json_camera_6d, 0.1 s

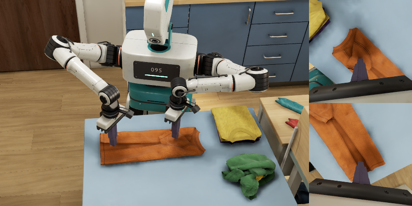R -172 164 1595, -2 75 66, -53 55 -64, 0. L 88 134 1621, -2 75 66, -49 57 -66, 0. Base. Camera 2037, 2 -75 -66
{"right": {"position": [-0.172, 0.164, 1.595], "rotation": [0.846, 0.365, -0.390, -0.533, 0.554, -0.639], "gripper": 0.000}, "left": {"position": [0.088, 0.134, 1.621], "rotation": [0.872, 0.336, -0.357, -0.490, 0.568, -0.662], "gripper": 0.000}, "base": [0.000, 0.000, 0.000]}

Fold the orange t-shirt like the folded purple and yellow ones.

{"right": {"position": [-0.170, 0.174, 1.601], "rotation": [0.794, 0.412, -0.448, -0.608, 0.516, -0.603], "gripper": 0.000}, "left": {"position": [0.088, 0.148, 1.624], "rotation": [0.800, 0.407, -0.441, -0.600, 0.519, -0.609], "gripper": 0.000}, "base": [0.000, 0.000, 0.000]}
